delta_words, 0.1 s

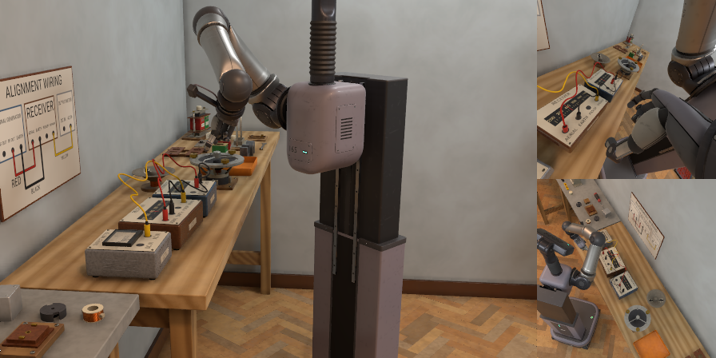R -136 296 1386, -42 91 8, 18 0 98, 42, tips 13 2 98, 13 76 99, 5 36 62, -8 34 56. Base. Camera 1418, 0 26 96, 100 0 0

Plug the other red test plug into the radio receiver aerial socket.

done
